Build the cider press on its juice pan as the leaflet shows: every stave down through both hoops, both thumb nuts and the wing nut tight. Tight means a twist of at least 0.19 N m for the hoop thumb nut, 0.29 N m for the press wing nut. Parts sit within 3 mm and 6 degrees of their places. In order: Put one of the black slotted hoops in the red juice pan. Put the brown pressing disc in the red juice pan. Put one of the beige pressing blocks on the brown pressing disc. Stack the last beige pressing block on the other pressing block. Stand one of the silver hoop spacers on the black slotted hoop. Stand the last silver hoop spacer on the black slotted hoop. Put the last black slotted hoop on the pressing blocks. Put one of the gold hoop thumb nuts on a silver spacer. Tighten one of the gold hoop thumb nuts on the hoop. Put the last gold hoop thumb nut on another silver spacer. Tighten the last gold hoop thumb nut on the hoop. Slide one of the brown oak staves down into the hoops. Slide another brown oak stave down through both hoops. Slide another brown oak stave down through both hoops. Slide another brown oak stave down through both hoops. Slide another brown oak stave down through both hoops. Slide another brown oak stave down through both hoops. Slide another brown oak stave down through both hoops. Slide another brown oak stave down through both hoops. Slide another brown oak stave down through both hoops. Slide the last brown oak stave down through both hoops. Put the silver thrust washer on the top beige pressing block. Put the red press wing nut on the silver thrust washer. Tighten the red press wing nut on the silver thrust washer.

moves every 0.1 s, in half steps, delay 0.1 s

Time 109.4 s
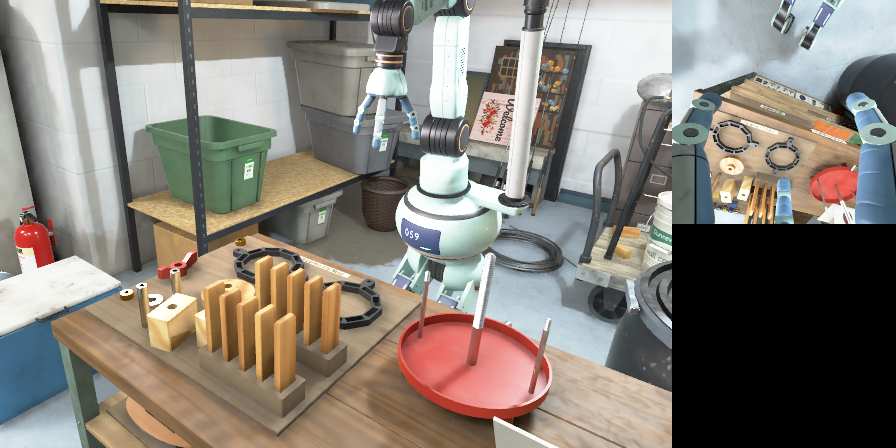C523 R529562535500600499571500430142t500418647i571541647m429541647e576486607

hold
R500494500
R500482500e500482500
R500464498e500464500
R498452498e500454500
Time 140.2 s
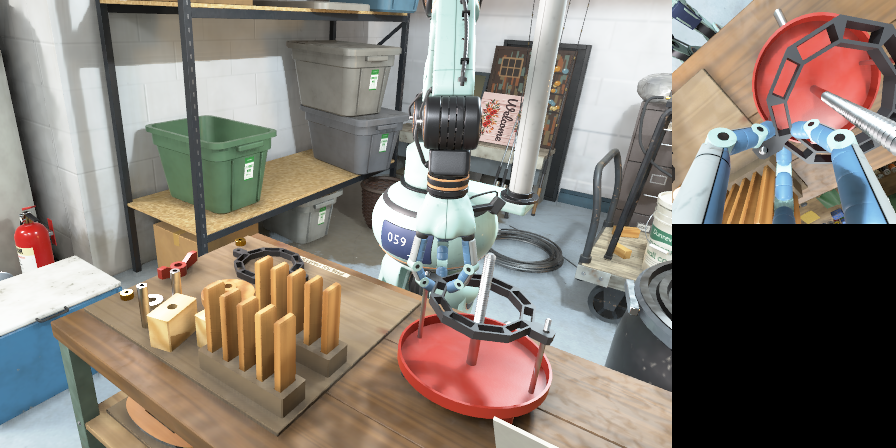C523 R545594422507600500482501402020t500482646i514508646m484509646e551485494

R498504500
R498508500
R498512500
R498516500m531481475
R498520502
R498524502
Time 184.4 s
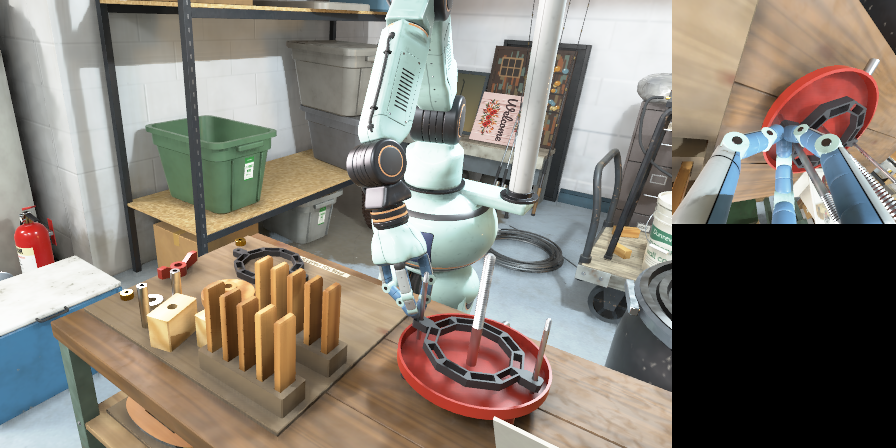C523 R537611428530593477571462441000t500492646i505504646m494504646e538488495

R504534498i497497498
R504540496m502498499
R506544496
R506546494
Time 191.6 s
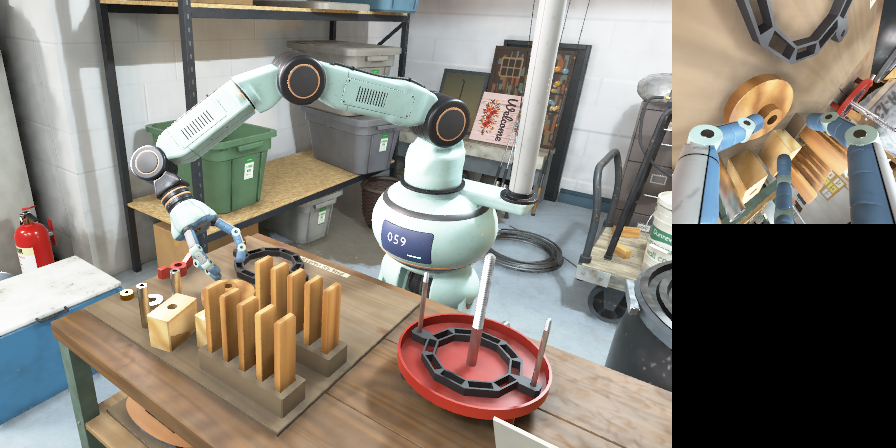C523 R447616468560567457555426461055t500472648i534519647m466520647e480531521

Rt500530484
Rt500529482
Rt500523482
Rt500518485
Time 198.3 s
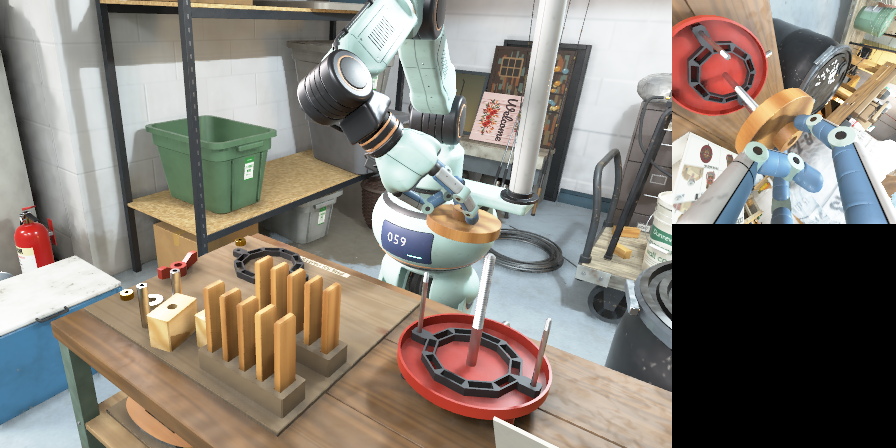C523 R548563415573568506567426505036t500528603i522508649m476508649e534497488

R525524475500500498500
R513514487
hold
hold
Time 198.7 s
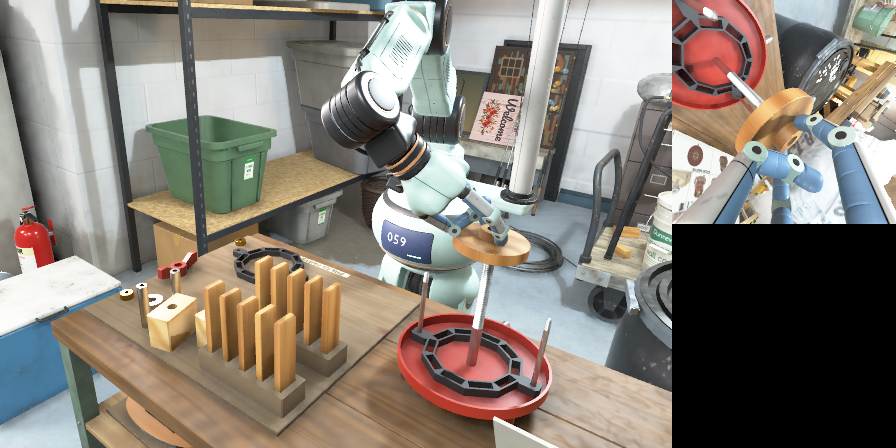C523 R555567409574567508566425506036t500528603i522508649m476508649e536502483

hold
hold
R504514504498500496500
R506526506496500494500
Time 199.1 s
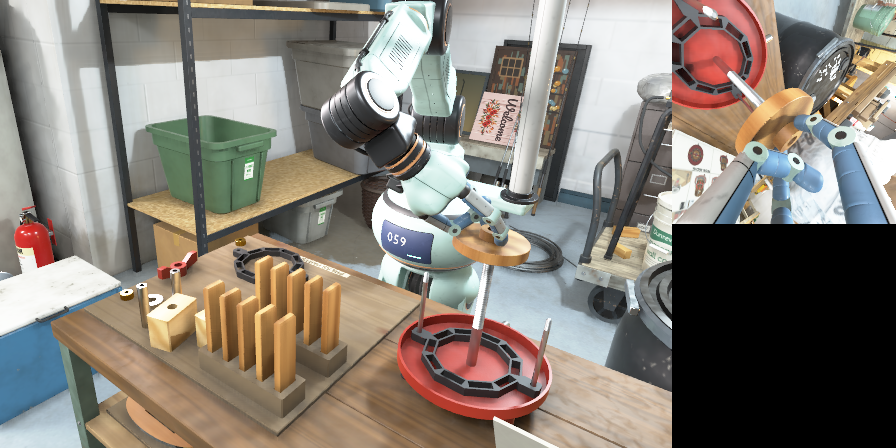C523 R555567409574566507566425506036t500528602i522508649m476508649e536502483

R504534504498500496500
R502540502500500498500
R500556500
R500566500
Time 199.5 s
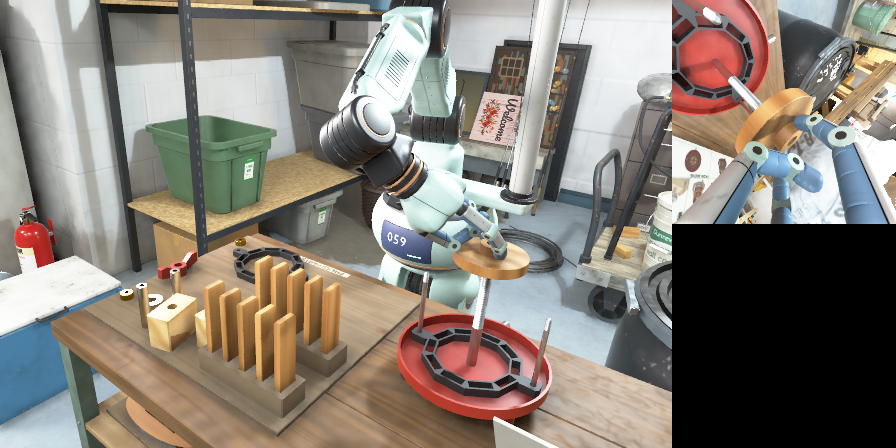C523 R556574410577564507564423507036t500528603i522508649m476508649e535504482

R500572500
R500572500
R500574500
R500572500
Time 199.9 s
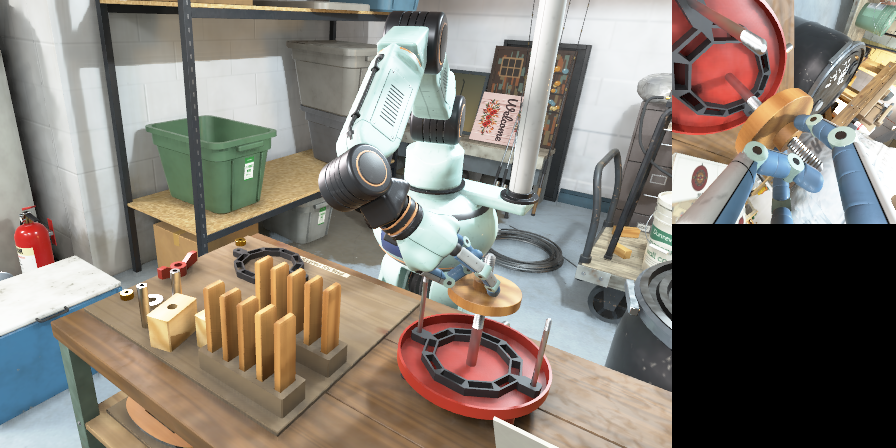C523 R556590410577564507563423507036t500528602i522508649m476508649e534511478

R500572500
R500572500
R500572502
R500566502
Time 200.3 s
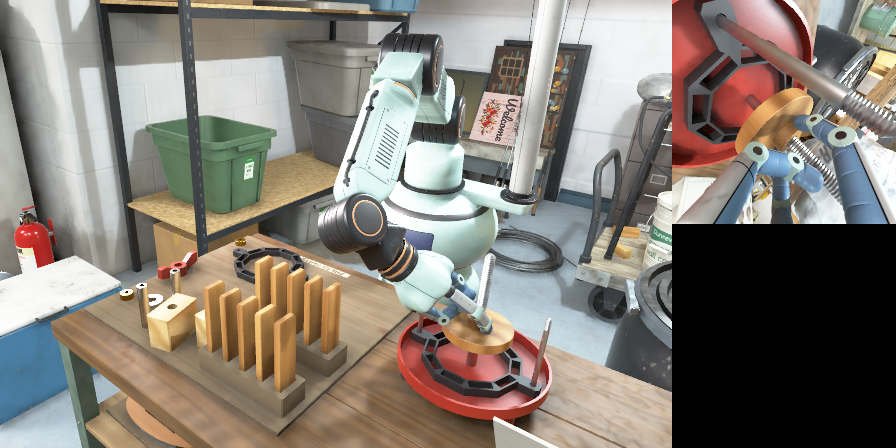C523 R556606410577564507563423507036t500528603i522508649m476508649e532519474

R500552500
R500536500
R500516500
R500504500
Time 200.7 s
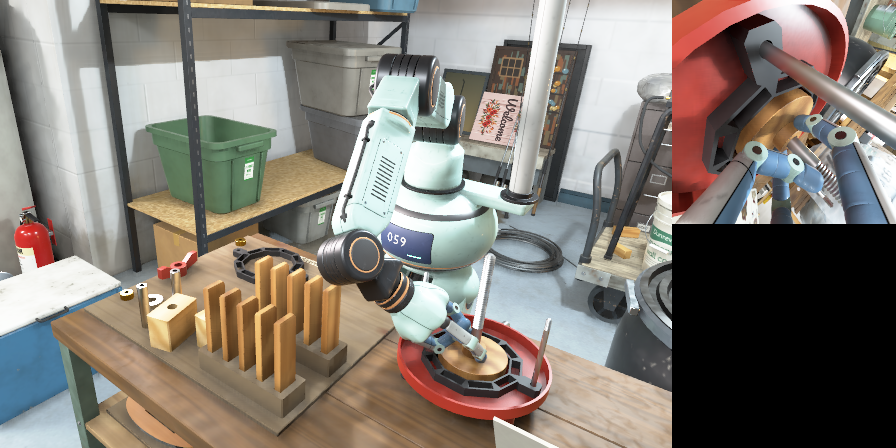C523 R556618410577564507563423507036t500528602i522508649m476508649e531527472

hold
hold
Ri510506501m491505501
Ri511506500m489506500
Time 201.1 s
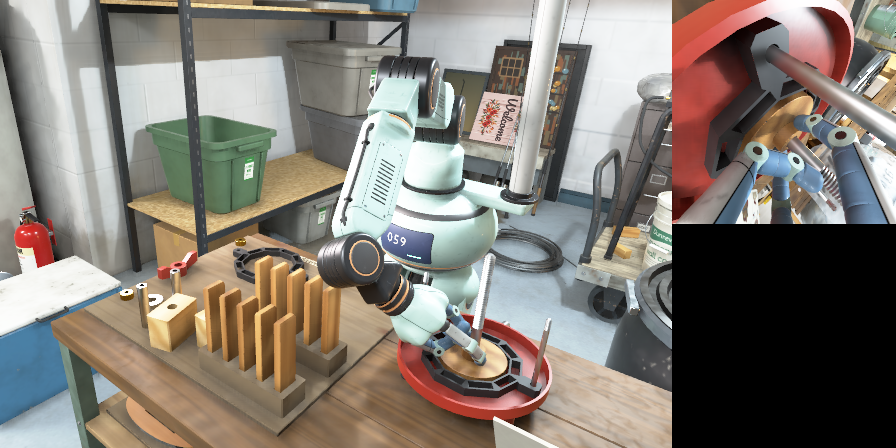C523 R556619410577564507564423507036t500528603i522508649m476508649e531527472

hold
Ri509506499m493506499
Ri503505498m499505498
Ri500504498m502504498
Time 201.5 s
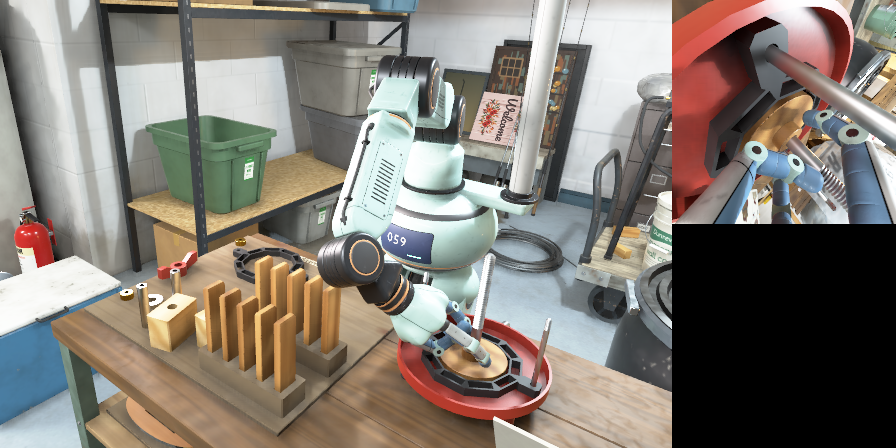C523 R556618410577564507564423507052t500528603i533515649m465514649e531527472

Rm502502498
Ri499501499m501501499
hold
hold
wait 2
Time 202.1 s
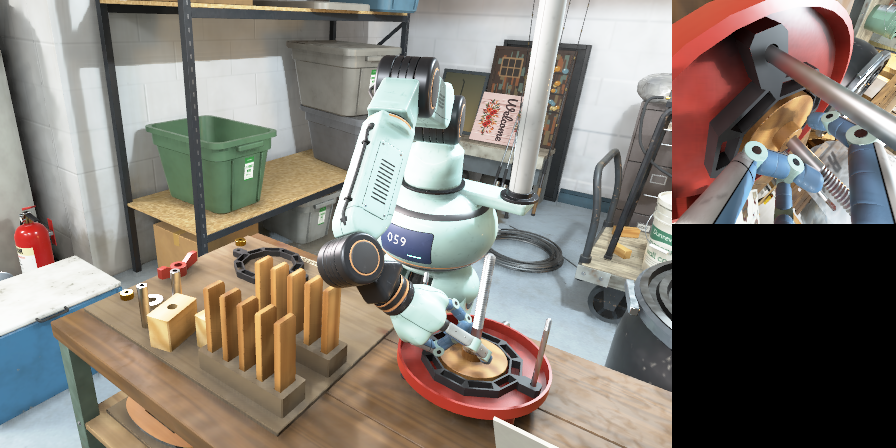C523 R556618410577564507564423507053t500528603i533519647m467518647e531527472

R500478500
R500454500
R500426502
R500406500
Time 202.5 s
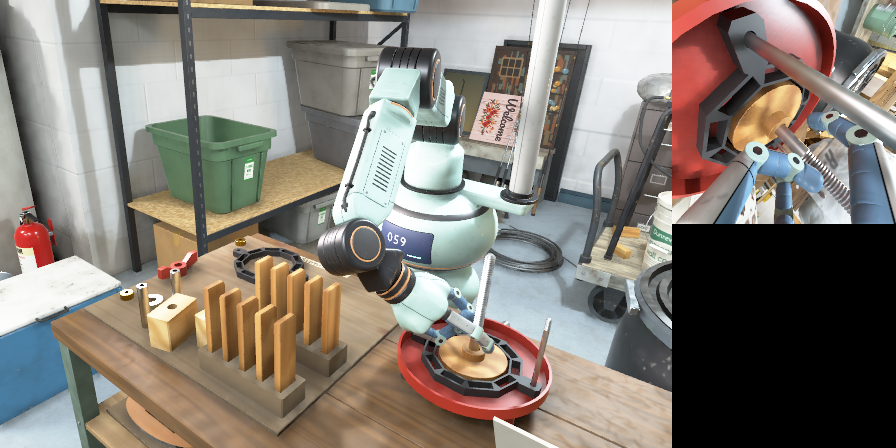C523 R556612410577564507564423507053t500528603i533519647m467518647e532524473

R500392498
R500386500
R500392500
R500404500
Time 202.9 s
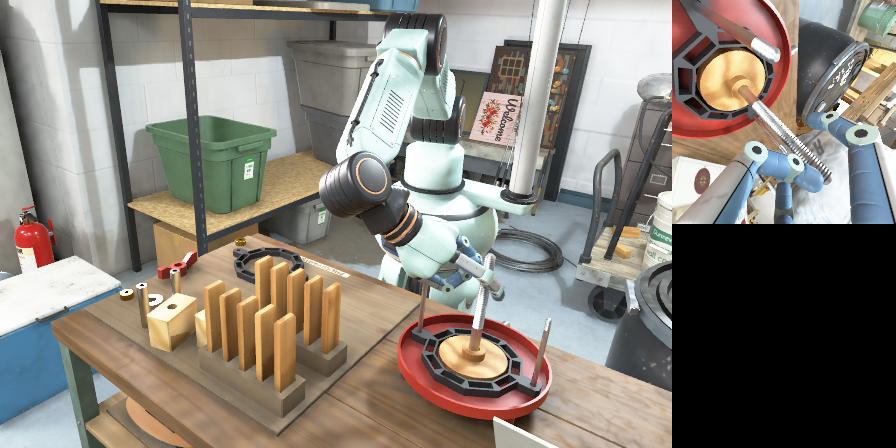C523 R556585410576564506564424507053t500528603i533519647m467518647e535508480

R500426498
R500452500
R500478500
hold
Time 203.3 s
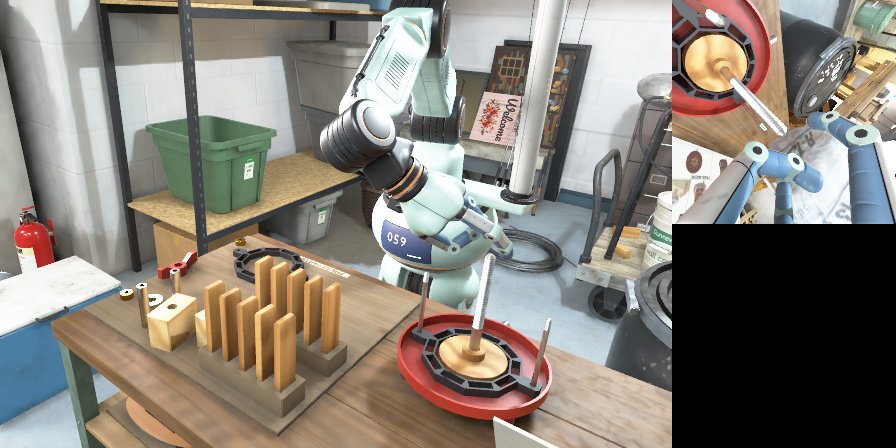C523 R556574410576564506564423507053t500528602i533519647m467518647e536503482

hold
hold
R478502505500502506500t500489517i493496499m507496499
R449502514499506514500t500457539i503502500m497502500
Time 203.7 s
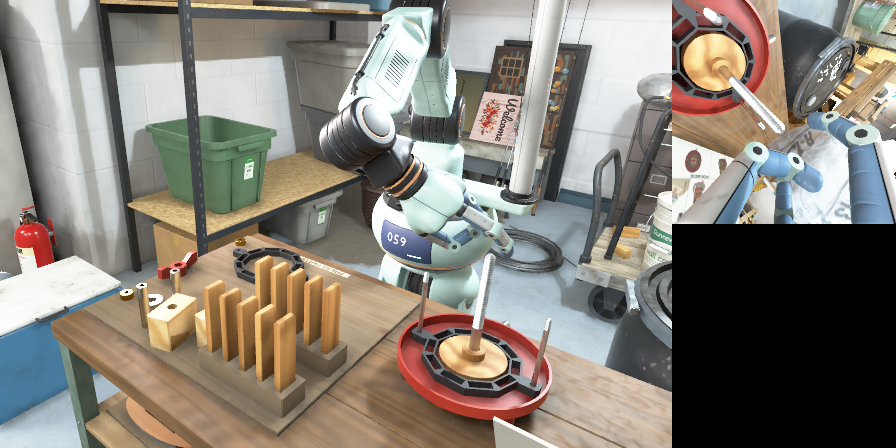C523 R554574410575565506565424507050t500526607i531518647m468518647e535503483

R421502524497512524500t500432540i510506500m490506500
R398504529495514530500m489507500
R384504532494516534500
R380506532494518534500t500486501
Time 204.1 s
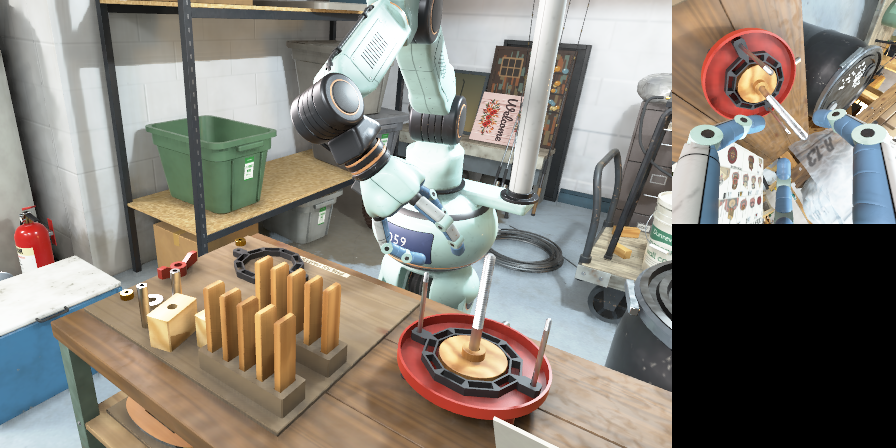C523 R536575415564577498577437502069t500463646i540523647m460522647e532498489

R380508534492518534500t500493500
R380510534492520536500t500495500
R380512534492520536500
R382516532490520534500
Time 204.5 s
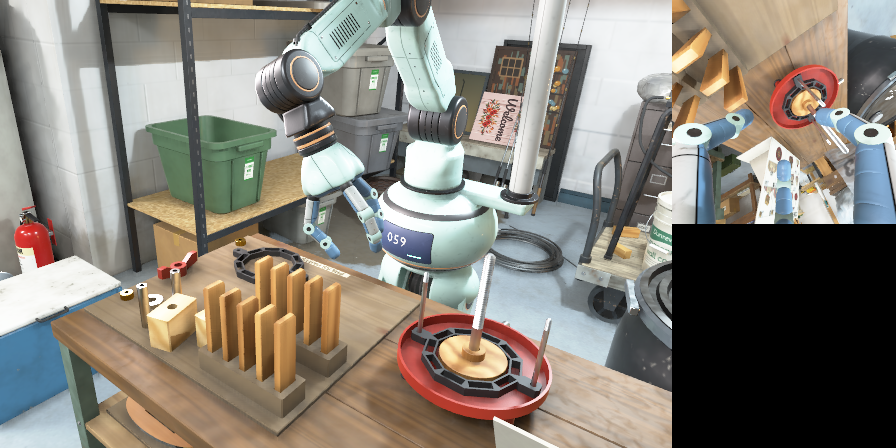C523 R509577421541590485590457493078t500453647i541524647m459524647e527491498

R382520532488520533500
R382522532488520533500
R382524532486520531500
R384528530487520529500
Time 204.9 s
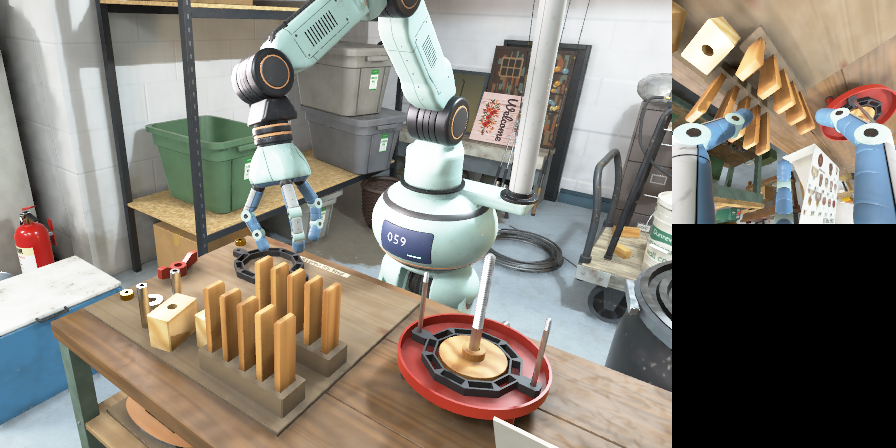C523 R479582428513594470596480480079t500453647i541524647m459524647e522487507

R384538528485520529500
R387550525485518527500
R395564517487516523500
R401576509489512517500
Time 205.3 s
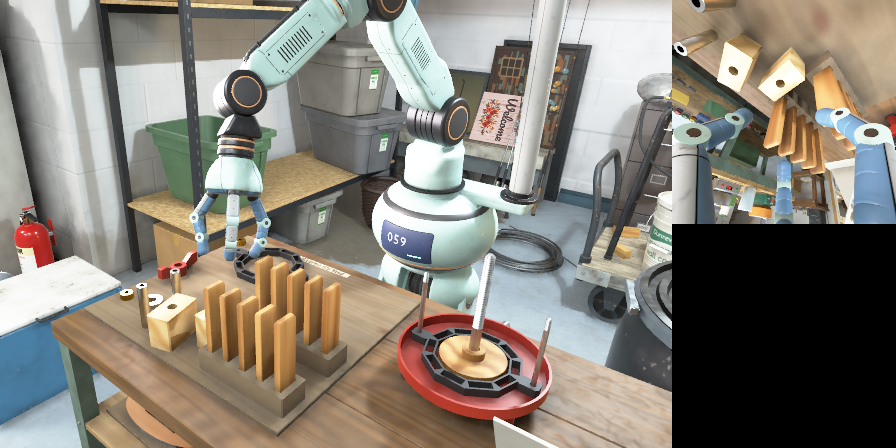C523 R456590433494592460595494470079t500453647i541524647m459524647e517489509

R416584500493508514500
R432584495496506510500
R456566494496504506500
R474550495
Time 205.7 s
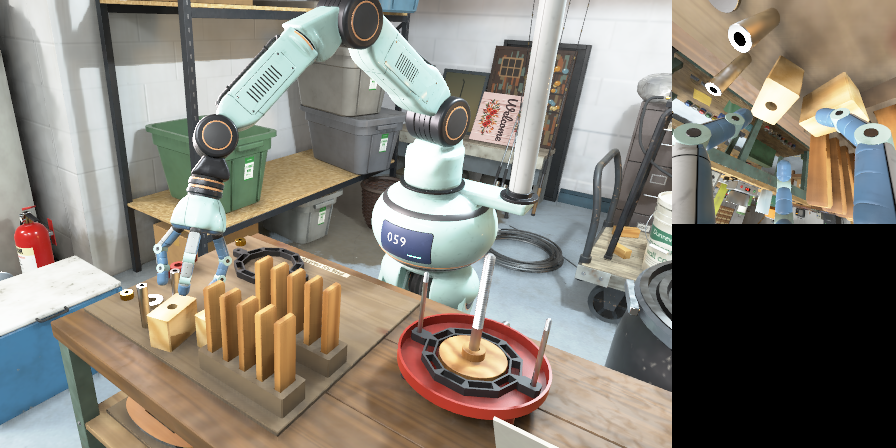C523 R438609432484589456594499465079t500453647i541524647m459524647e504504505

R490524496
R498510498
hold
hold
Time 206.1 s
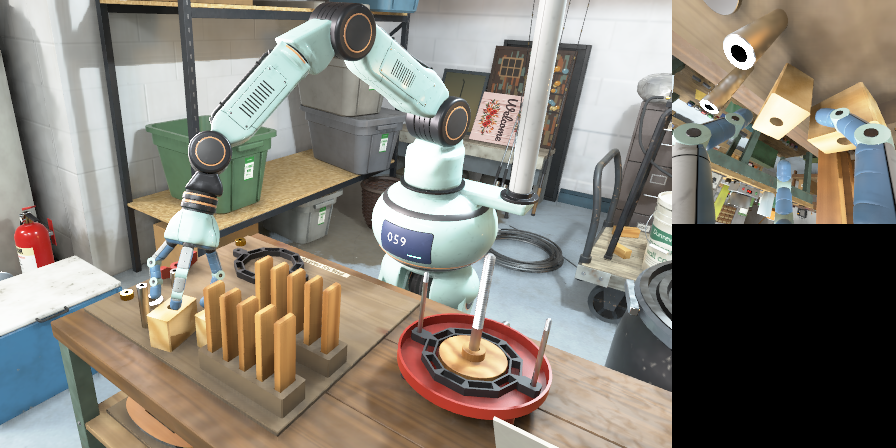C523 R437612432484588456594500465079t500453647i541524647m459524647e502507504

R498520502
R496540504
R496546502
R498538500
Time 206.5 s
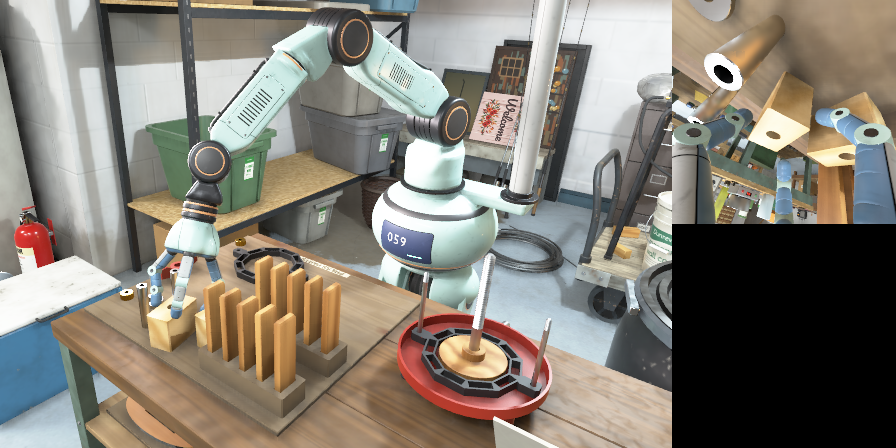C523 R436618432484588456594500465079t500453647i541524647m459524647e501509503

R500522500
hold
hold
Rt500511500i491495500m508495500
Rt500520500i488493500m512493500
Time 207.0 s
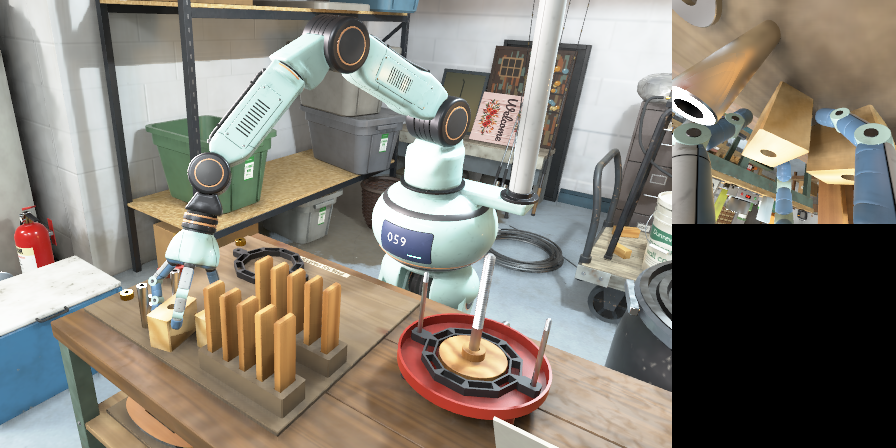C523 R436622432483588456594500465079t500453647i541524647m459524647e500512502

Rt500518500
Rt500515499
Rt500522496i492493499m508493499
Rt500525493i489489497m511489497
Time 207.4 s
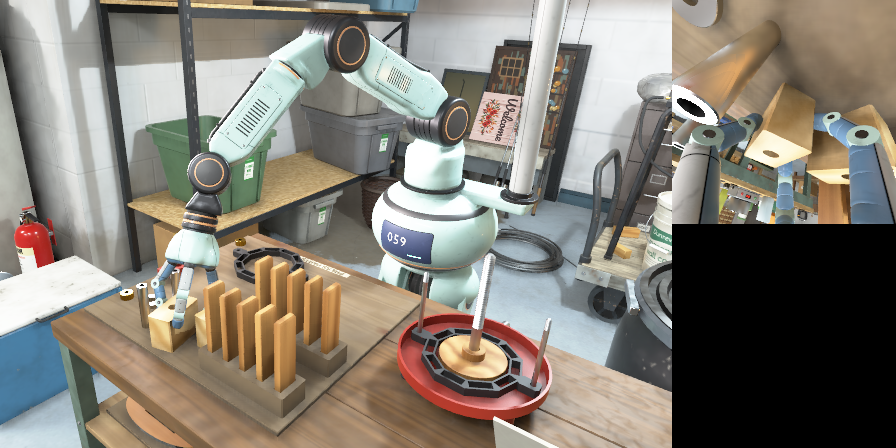C523 R436622432483588456594500465059t500466648i533521647m467521647e500512502

Rt500528489i487484495m513484495
R500502500t500529487i487482495
Ri488482495
Rt500529487m511483496
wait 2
R500476500
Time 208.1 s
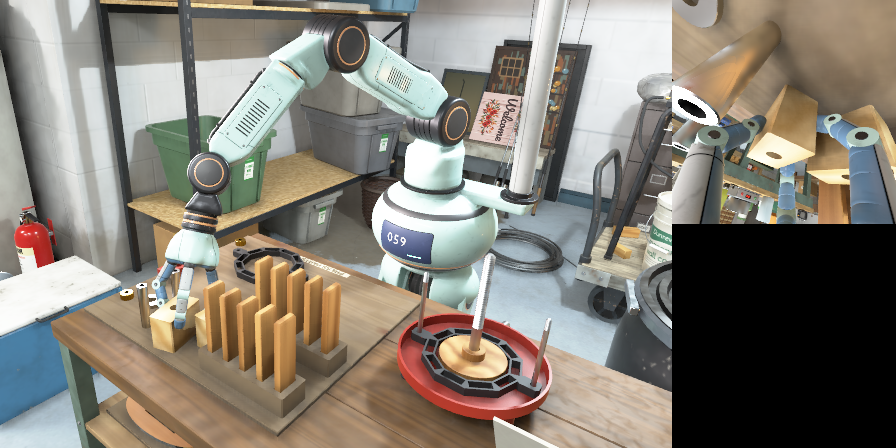C523 R436622432483588456594500465057t500470648i531523647m468524647e500512502

R502448500
R504414498500502500500
R514396497502506498500
R530384491504514494500
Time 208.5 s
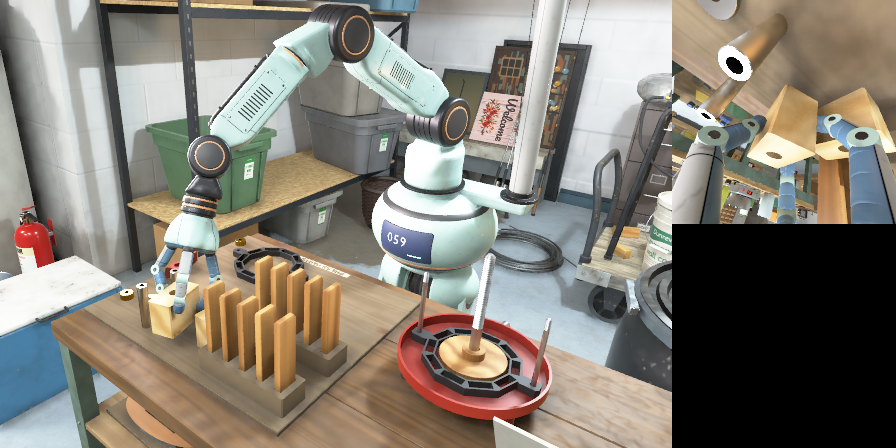C523 R437611432483588456593500464057t500470648i532523648m469524647e502506504

R551388488506522492500
R573402482508532490500
R593416477509542488500
R609436473511550489500
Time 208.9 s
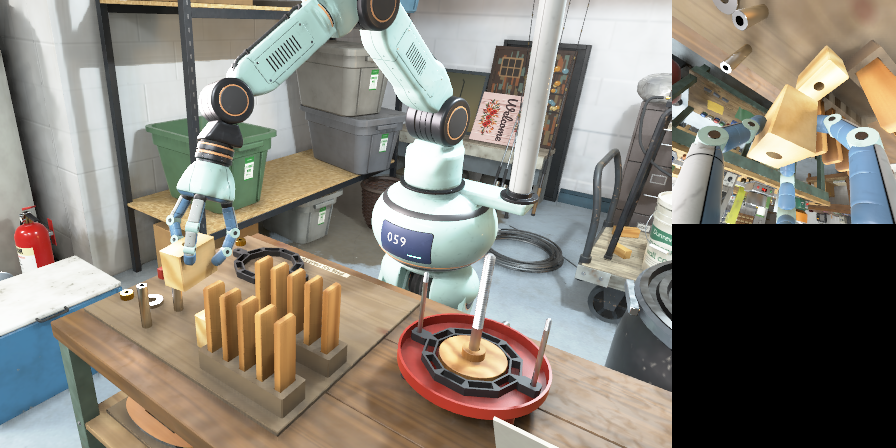C523 R447588430481591463586497449057t500470648i532523648m469524648e515492507

R618454472513554489500
R622466470510556490500
R624470470510558494500
R626470470510560496500
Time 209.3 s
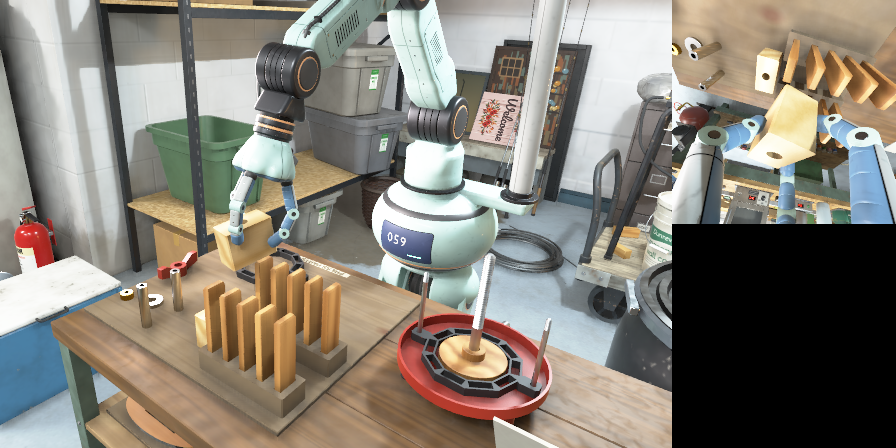C523 R472577425477595478560496420057t500470648i531524648m469524648e531483506

R626468468510560498500
R622468470508558500500
R622468470508558502500
R622468470506558506500
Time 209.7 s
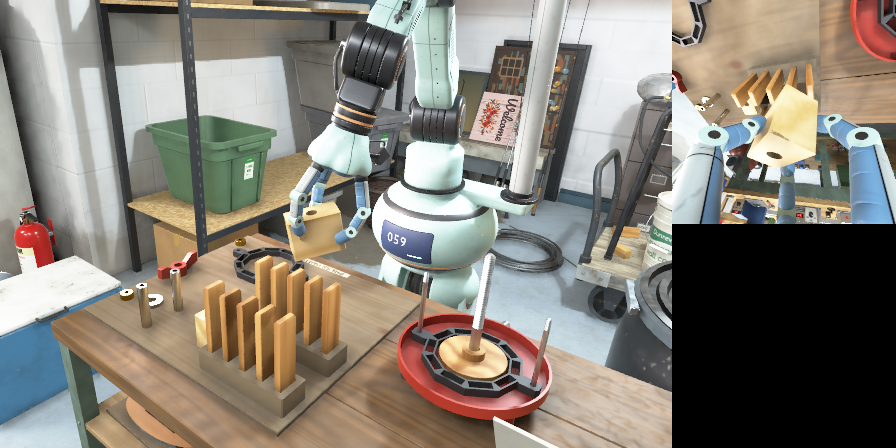C523 R502569419471596498513502401057t500470648i531524648m469524648e546483499

R622468468506558508500
R624466468506556510500
R624466468505556514500
R622468468505556516500
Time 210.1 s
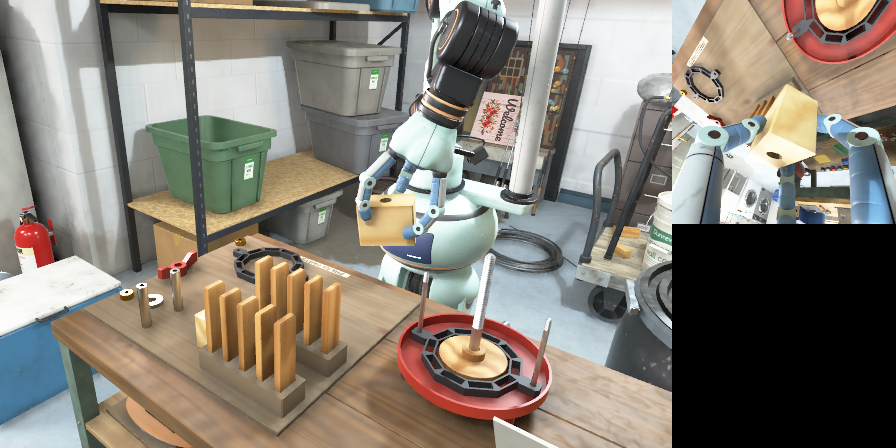C523 R526562414468594512475504403057t500470648i531524648m469524648e554488491

R618474470503552516500
R607494475501540514500
R589516482502526510500
R561528489502514506500
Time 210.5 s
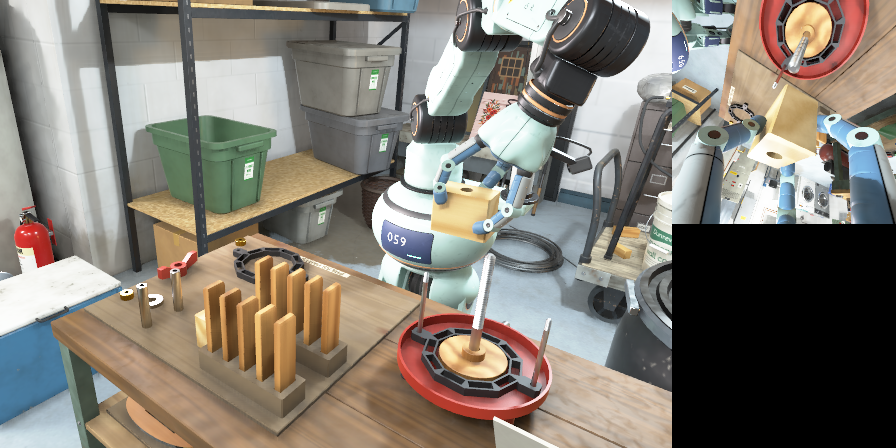C523 R553558409464589528440500420057t500470648i531524648m469524648e569504477

R538528494502506502500
R518516497
R506506500
hold
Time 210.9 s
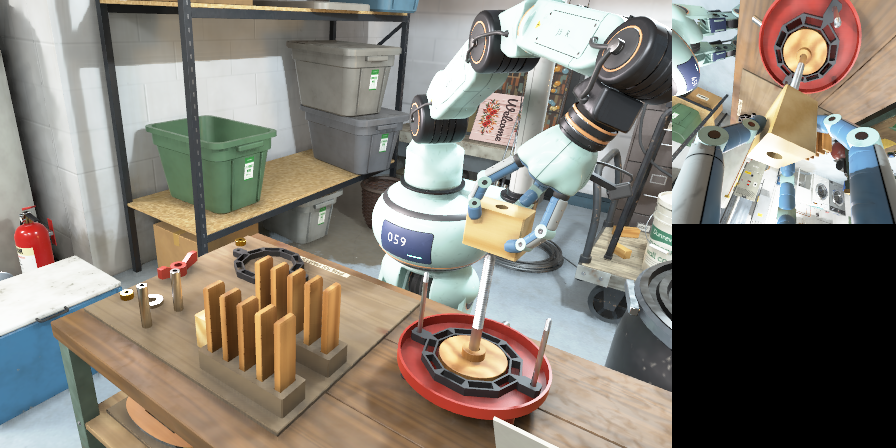C523 R560562408464588530436500423057t500470648i531524648m469524648e572508475

hold
R496512502498500500500
R494528502496500500500
R496536502
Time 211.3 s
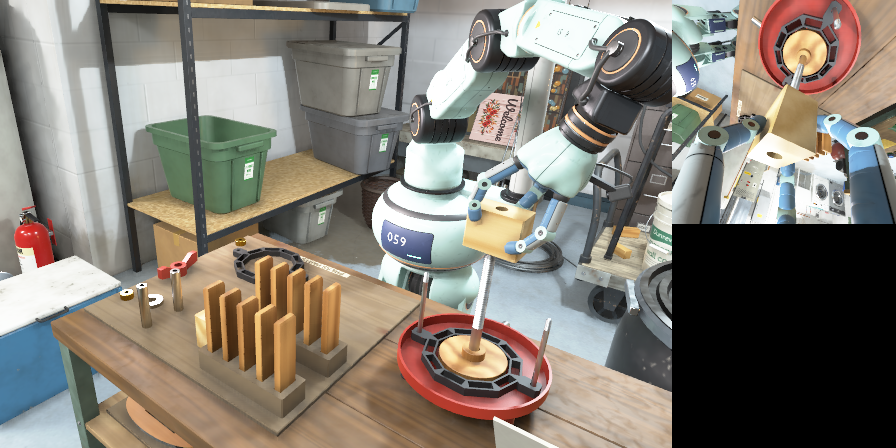C523 R560563408464588530436500423057t500470648i531524648m469524648e571507475

R500542500
R500554500
R500566500
R500572500
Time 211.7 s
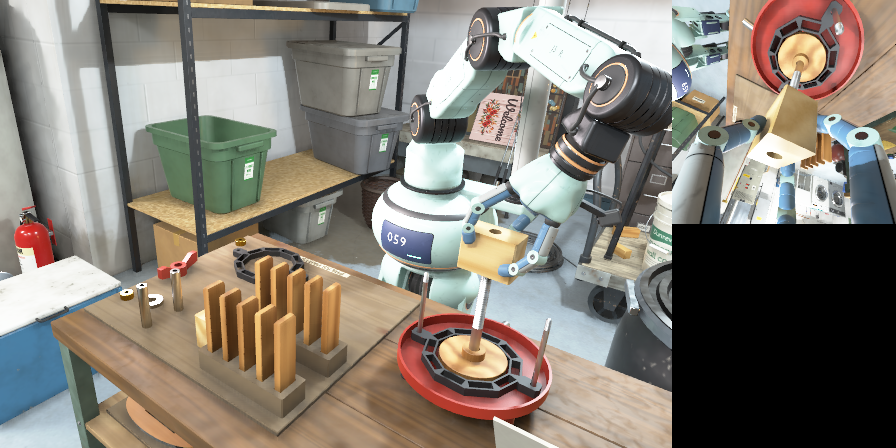C523 R560573408464589529436499423057t500470648i531524648m469524648e571507475

R500574500
R500574502
R500574502
R500570500
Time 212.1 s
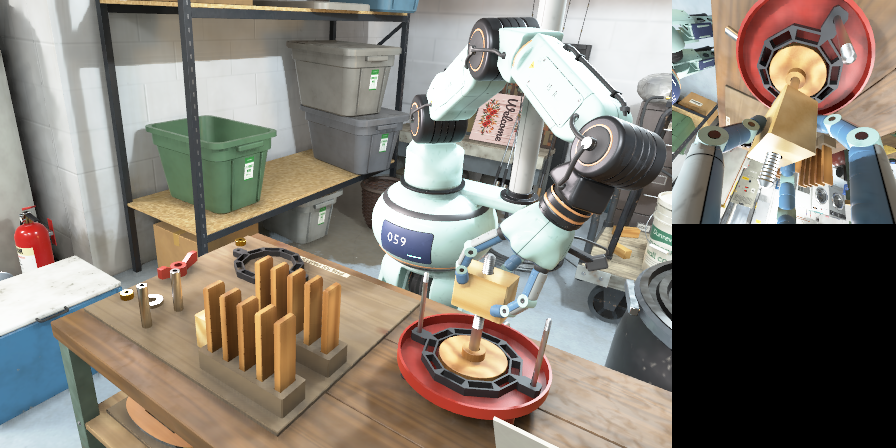C523 R560590408464589529436499423057t500470648i531524648m469524648e571511473

R500566500
R500550500
R500534500
R500518500
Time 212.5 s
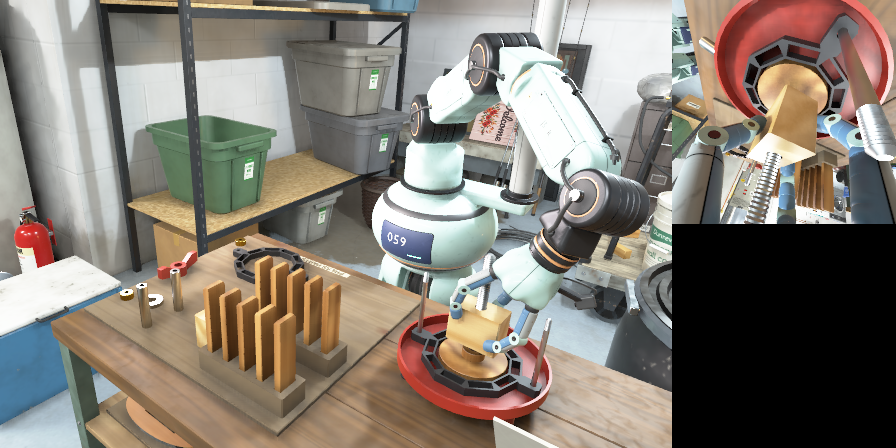C523 R559604408464589529436499423057t500470648i531524648m469524648e571517470

hold
hold
Rt500503499i489490497m510490498
Rt500501499i497495499m503495499
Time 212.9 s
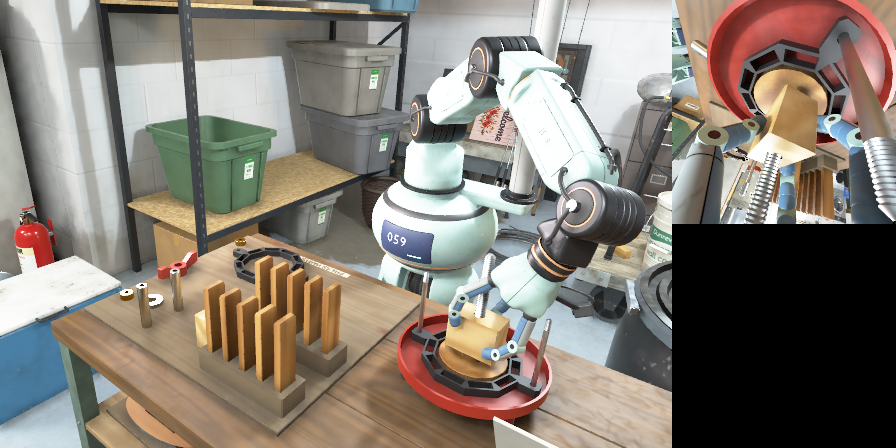C523 R559606408464589529436499423056t500469648i531523647m469524648e571518469

Rt500500499i502501500m499501500
Rt500500499i505503500m495503500
Rt500498500i507504500m494503500
Rt500484498i514505499m486504499
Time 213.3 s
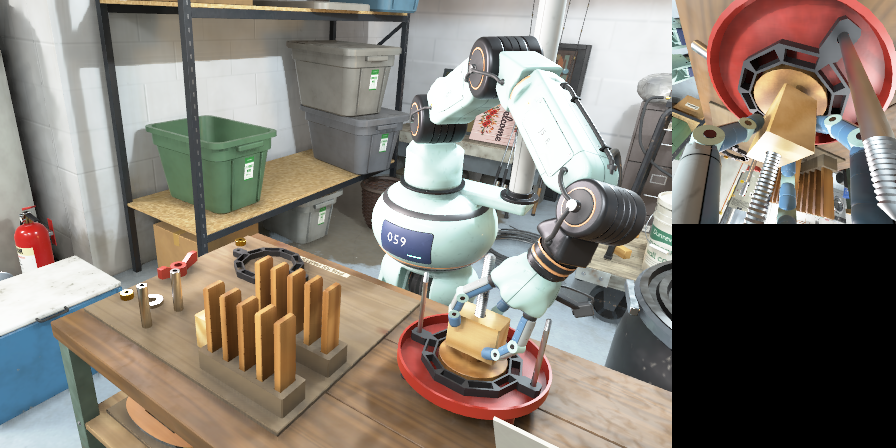C523 R559606408464589529436499423061t500466648i532525647m468525647e571518469

Ri511502499m489502499
Rt500492499i504498500m495498500
Ri497496500m503496500
Rt500503500i496496500m504496500
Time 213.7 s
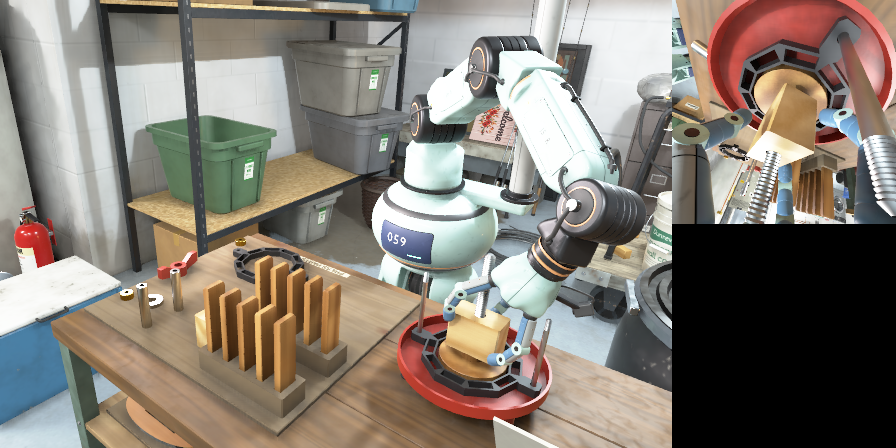C523 R559606408464589529436499423082t500453647i542526647m457526647e571517469

R498500496
R496502496m502498500
R496500496
R496500494
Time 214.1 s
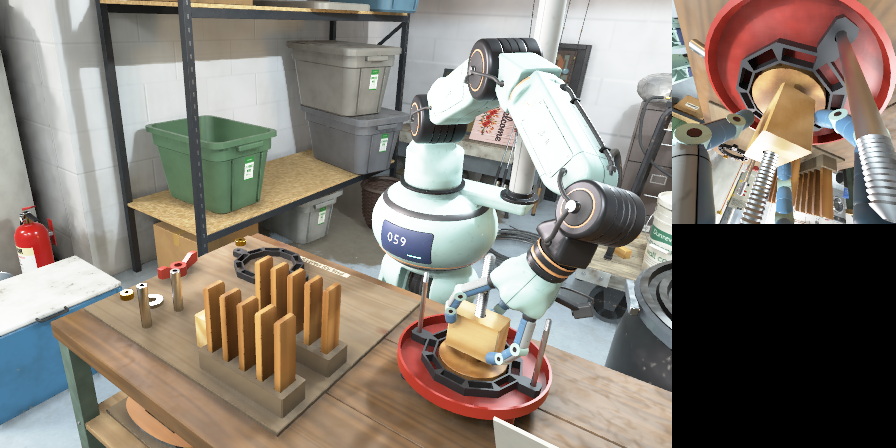C523 R559606407464589529436499423075t500455646i539523647m461523647e571518469

R496500494
hold
hold
hold
R500476500
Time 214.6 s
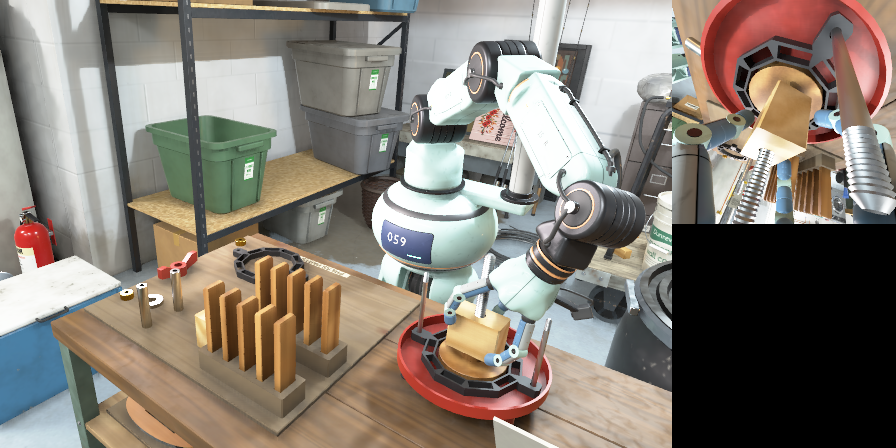C523 R558606406464589529436499423074t500455646i539523647m461523647e571519469

R498448502
R490422506498500500500
R475410513498500498500
R449410528496498494500
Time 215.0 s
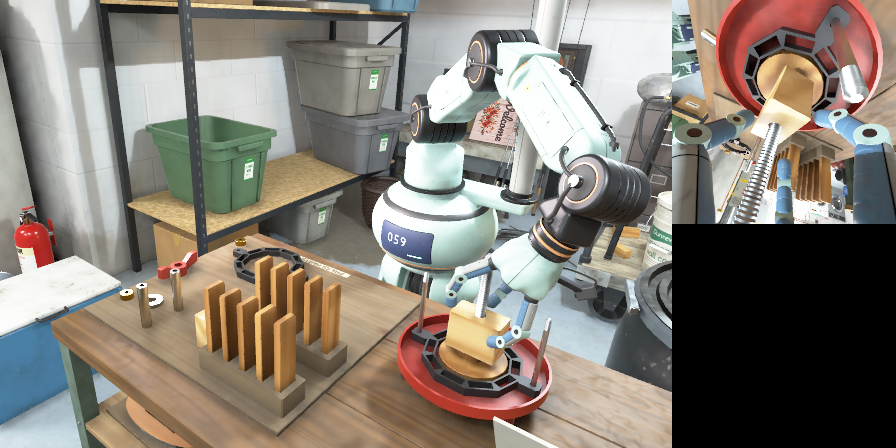C523 R557596407464589528436498423074t500455646i539523647m461523647e570513471

R422424540494498490500
R401452553491498486500
R391480559491498486500
R383494556491498486500
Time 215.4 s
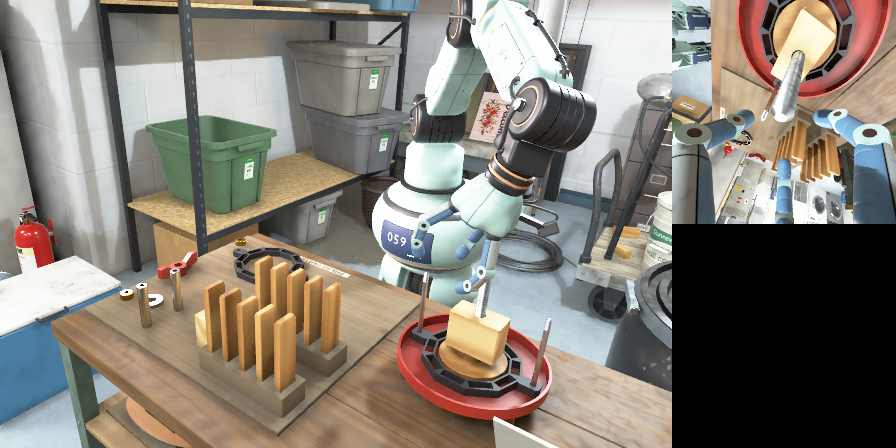C523 R542581415470593523438499422074t500455646i539523647m461523647e560496483

R379500550489498483500
R378500544489496483500
R376496536489496485500
R373494526489498485500
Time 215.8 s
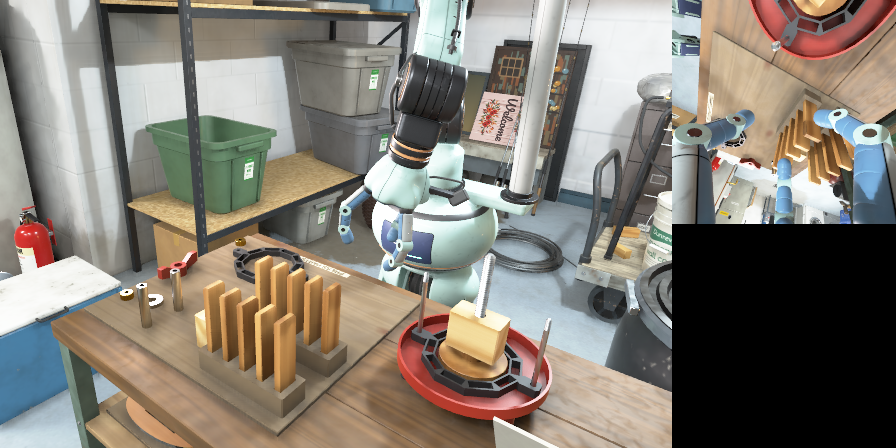C523 R512580426483598514440501420074t500455646i539523647m461523647e543486496

R373492518489498485500
R373492514489496487500
R373494510489496487500
R381506510490498490500
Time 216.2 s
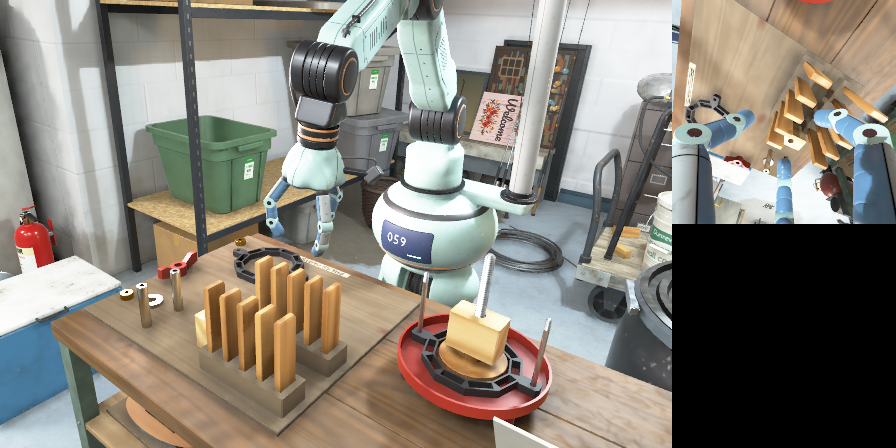C523 R484578429494600505442500419074t500455646i539523647m461523647e527491498

R397522513492498494500
R413534514494498496500
R431538515
R449538514498500500500
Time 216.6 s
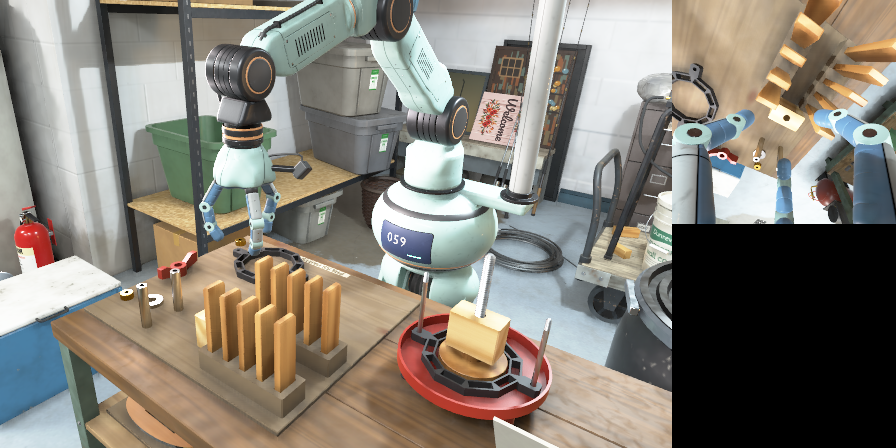C523 R463583432500600500443500418074t500455646i539523647m461523647e515501497

R465532510
R482518507
hold
hold
